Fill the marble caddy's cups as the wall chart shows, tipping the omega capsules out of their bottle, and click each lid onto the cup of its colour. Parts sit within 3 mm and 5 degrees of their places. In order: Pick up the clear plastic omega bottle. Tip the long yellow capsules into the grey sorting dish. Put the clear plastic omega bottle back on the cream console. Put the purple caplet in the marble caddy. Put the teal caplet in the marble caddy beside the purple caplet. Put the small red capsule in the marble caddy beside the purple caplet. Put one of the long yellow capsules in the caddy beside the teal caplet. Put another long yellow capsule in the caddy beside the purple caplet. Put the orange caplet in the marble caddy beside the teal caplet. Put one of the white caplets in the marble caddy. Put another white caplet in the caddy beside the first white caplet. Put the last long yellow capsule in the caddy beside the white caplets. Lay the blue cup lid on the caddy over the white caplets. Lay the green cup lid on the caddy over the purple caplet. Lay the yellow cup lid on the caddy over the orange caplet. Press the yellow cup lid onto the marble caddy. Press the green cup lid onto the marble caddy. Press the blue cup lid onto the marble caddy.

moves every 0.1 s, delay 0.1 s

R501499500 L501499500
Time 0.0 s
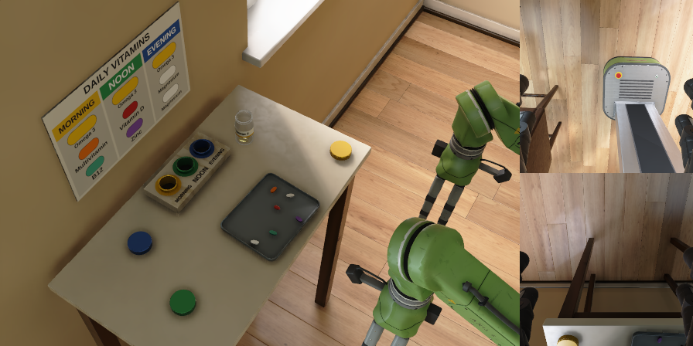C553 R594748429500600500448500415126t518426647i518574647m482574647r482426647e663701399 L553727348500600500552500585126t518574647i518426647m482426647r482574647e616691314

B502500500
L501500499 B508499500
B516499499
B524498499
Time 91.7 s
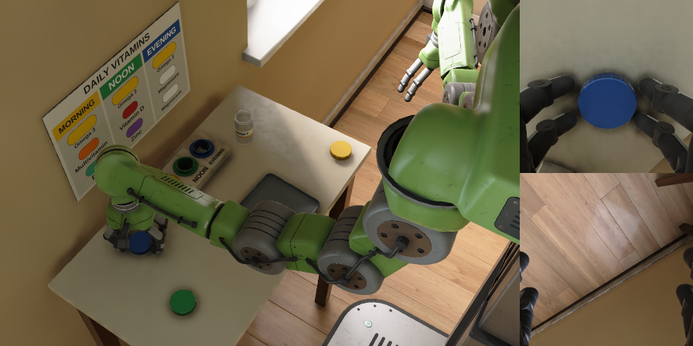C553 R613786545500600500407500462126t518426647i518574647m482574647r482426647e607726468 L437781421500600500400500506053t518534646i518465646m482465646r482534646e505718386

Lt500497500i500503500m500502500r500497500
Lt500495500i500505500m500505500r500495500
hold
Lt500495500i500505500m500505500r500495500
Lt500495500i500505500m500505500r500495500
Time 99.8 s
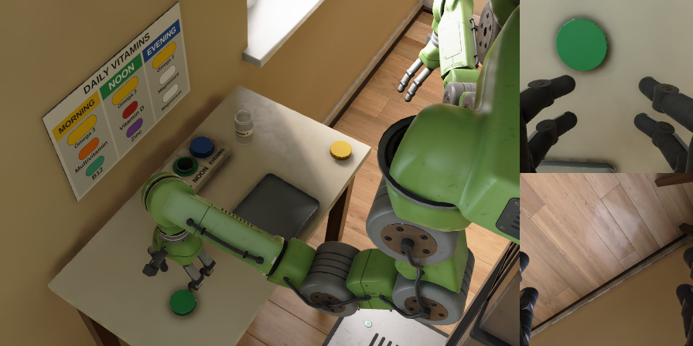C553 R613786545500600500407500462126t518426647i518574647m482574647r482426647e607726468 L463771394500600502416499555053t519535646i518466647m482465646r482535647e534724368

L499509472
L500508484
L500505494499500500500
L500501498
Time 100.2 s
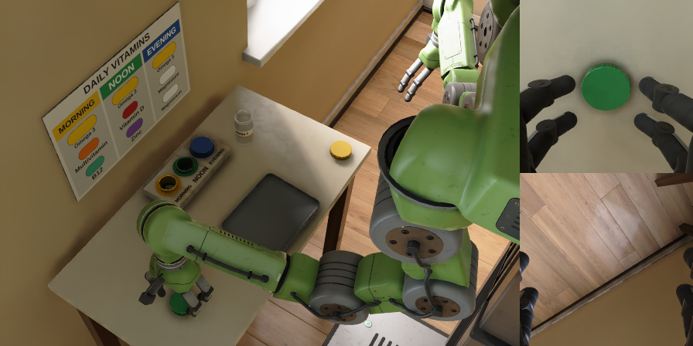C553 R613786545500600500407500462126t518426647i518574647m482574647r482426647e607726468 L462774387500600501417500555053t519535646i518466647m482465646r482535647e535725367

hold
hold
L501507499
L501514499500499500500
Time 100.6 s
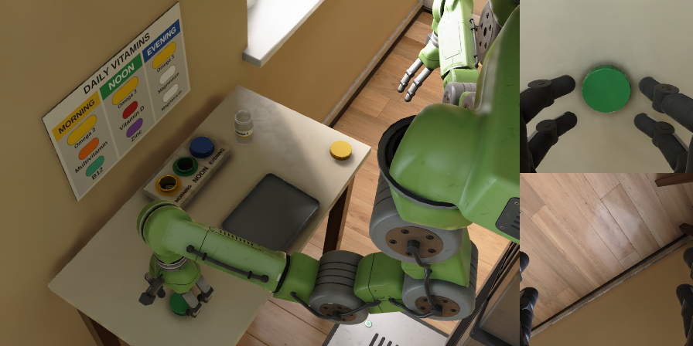C553 R613786545500600500407500462126t518426647i518574647m482574647r482426647e607726468 L462775387500600500416500555053t519535646i518466647m482465646r482535647e536726367

L500516499
L500513499
L501508498
hold
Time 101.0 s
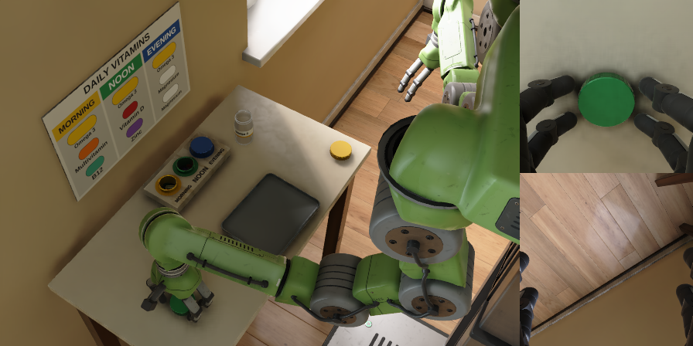C553 R613786545500600500407500462126t518426647i518574647m482574647r482426647e607726468 L462780387500600500416500554053t519535646i518466647m482465646r482535647e536728366

hold
hold
Lt500497500i500503500m500502500r500497500
Lt500495500i500505500m500505500r500495500
Lr500495500
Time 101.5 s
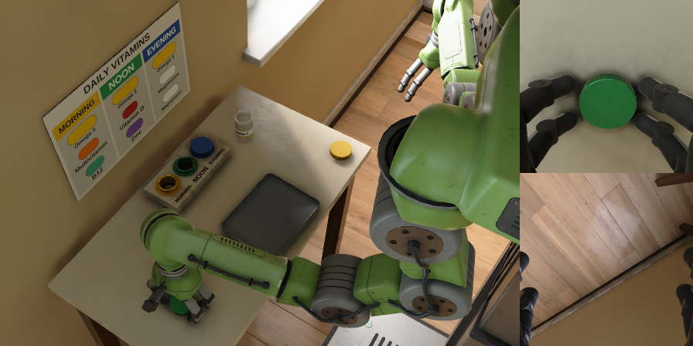C553 R613786545500600500407500462126t518426647i518574647m482574647r482426647e607726468 L463781387500600500416500554049t519532646i518468647m482467646r482533647e536728366

Lt500495500i500505500m500505500r500495500
Lt500495500i500505500m500505500r500495500
Lt500495500i500505500r500495500
Lt500495500i500505500m500504500r500495500
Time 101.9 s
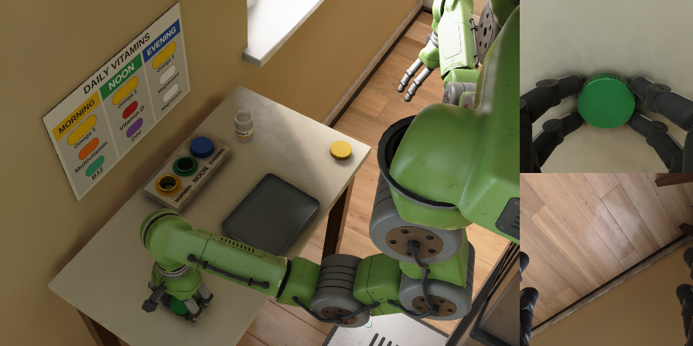C553 R613786545500600500407500462126t518426647i518574647m482574647r482426647e607726468 L462780387500600500416500554039t519527646i518472647m482472646r482528647e536728366

Lt499500500i500501500m500500501r500499500
Lt500496499i500508498m500507499r500492498
Lt500491497i500515495m500515496r500485495
Lt500487496i500520494m500520494r500481494
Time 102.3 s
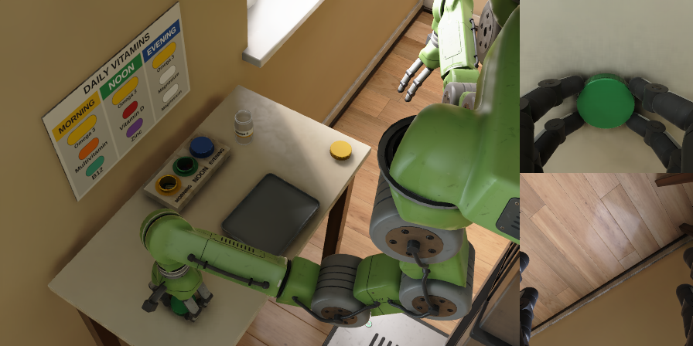C553 R613786545500600500407500462126t518426647i518574647m482574647r482426647e607726468 L463780387500600500416500554035t519525646i518474646m482474647r482525647e536728366

Li500518494m500518494
hold
Lm500516495
hold
L500499500
L500494501
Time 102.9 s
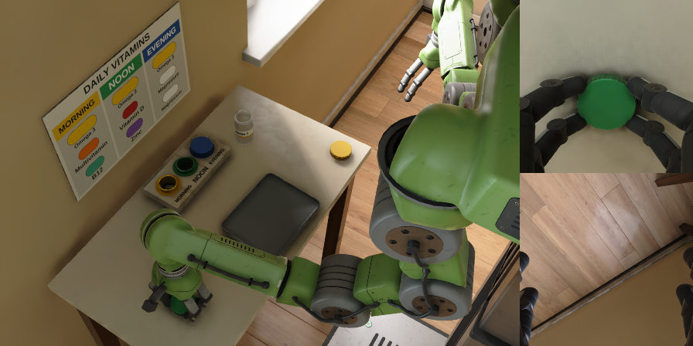C553 R613786545500600500407500462126t518426647i518574647m482574647r482426647e607726468 L463780387500600500416500554033t519524646i518476646m482475646r482525646e536728366

L500488503
L500483512
L499481525
L498483541
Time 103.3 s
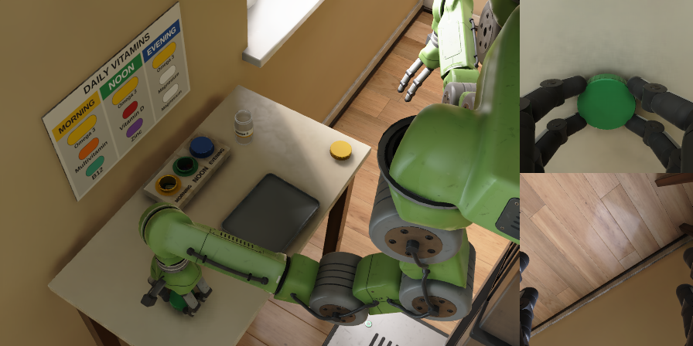C553 R613786545500600500407500462126t518426647i518574647m482574647r482426647e607726468 L462776389500600500416500554033t519524646i518476646m482475646r482525646e535726367

L498487552
L498492560
L497495564
L497496565
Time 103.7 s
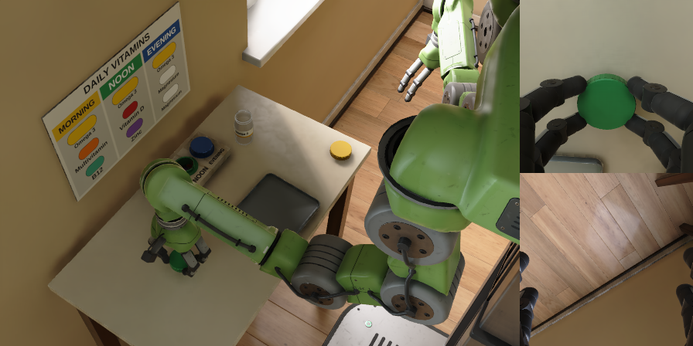C553 R613786545500600500407500462126t518426647i518574647m482574647r482426647e607726468 L461771409500600499416500554033t519524646i518476646m482475646r482525646e528724375

L497496565
L497496565
L497496565
L497496563
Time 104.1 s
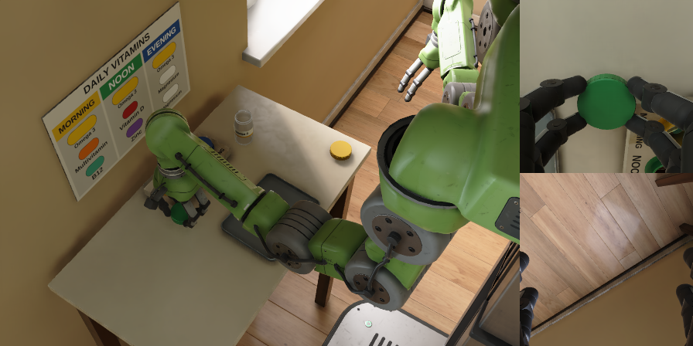C553 R613786545500600500407500462126t518426647i518574647m482574647r482426647e607726468 L459770440500600499416501554033t519524646i518476646m482475646r482525646e516717394

L497497559
L498500550
L498502539
L499505526
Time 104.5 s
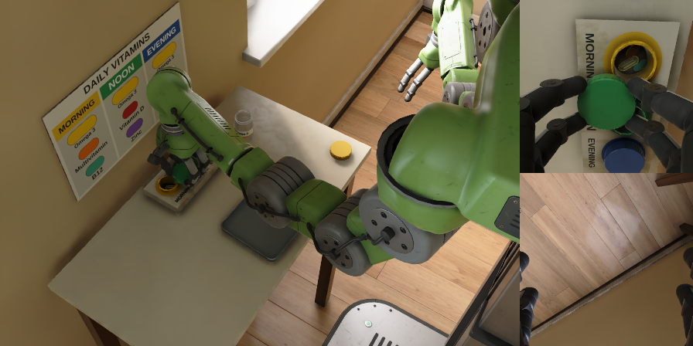C553 R613787545500600500407500462126t518426647i518574647m482574647r482426647e607726468 L458769464501600499416501554033t519524646i518476646m482475646r482525646e510709409

L499506514
L500505505
hold
hold
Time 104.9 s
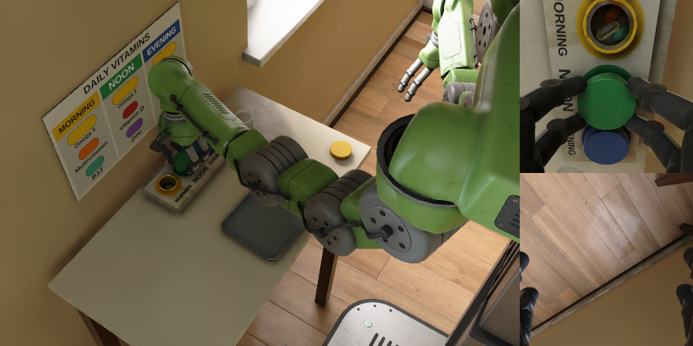C553 R613787545500600500407500462126t518426647i518574647m482574647r482426647e607726468 L458771470500600499416501554033t519524646i518476646m482475646r482525646e509706412

hold
hold
L500500499
L500501498500501500500
L500501498
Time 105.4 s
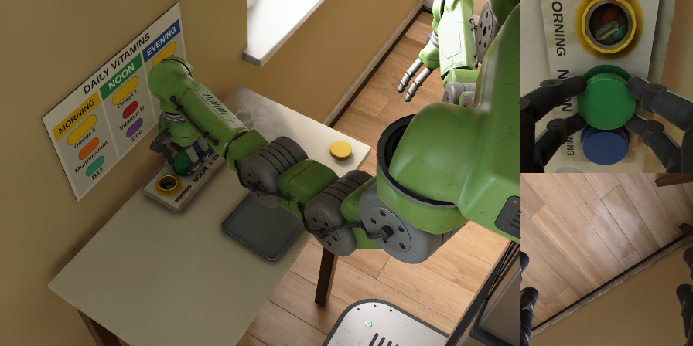C553 R613787545500600500407500462126t518426647i518574647m482574647r482426647e607726468 L458772470500600500416500554033t519524646i518476646m482475646r482525646e509707412

L500502498
L500503499
L500504498
L500504498
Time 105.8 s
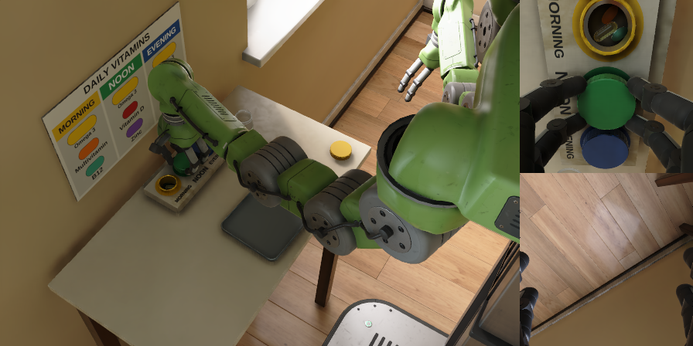C553 R613787545500600500407500462126t518426647i518574647m482574647r482426647e607726468 L457773470500600500416500555033t519524646i518476646m482475646r482525646e508707412

L501504498
L501503499
Lt499490497i500513496m500514496r500486496
Lt499492498i500510498m500511497r500489497
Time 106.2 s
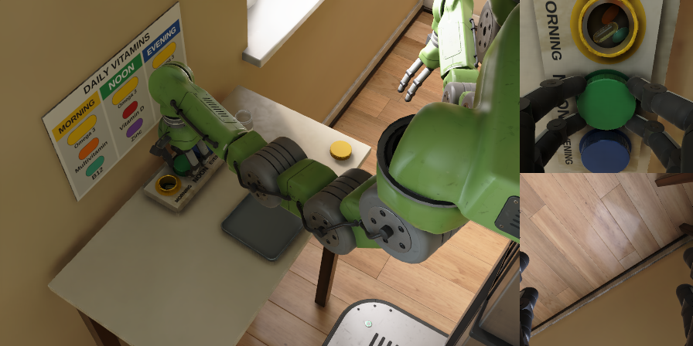C553 R613787545500600500407500462126t518426647i518574647m482574647r482426647e607726468 L458775470500600500416500555033t519524646i518476646m482475646r482525646e508707412

Lt500491497i500512497m500512496r500487496
Lt500490497i500514496m500515496r500485496
Lt500492498i500512497m500512497r500488497
Lt500497499i500504499m500504499r500496499
Lt500501500i500499500m500499500r500501500
Lt499502500i500499500m500499500r500501500
Lt499502500i500498500m500498500r500502500
Lt500502500i500498500m500498500r500502500
Lt500506500i500494500m500494500r500506500
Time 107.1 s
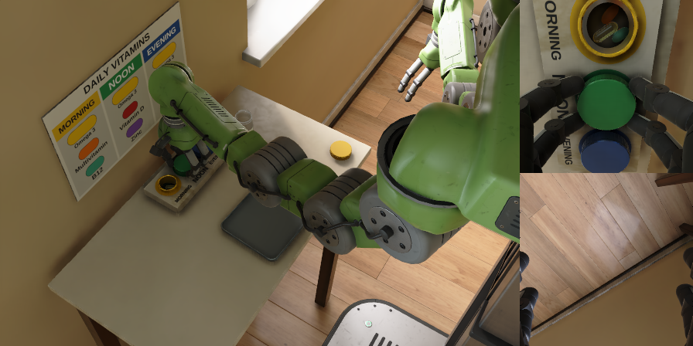C553 R613787545500600500407500462126t518426647i518574647m482574647r482426647e607726468 L458775470500600500416500555038t519527646i518473646m482472646r482527647e508707412

Lt500509500i500492500m500492500r500508500
Lt500507500m500494500
Lt500503500
hold
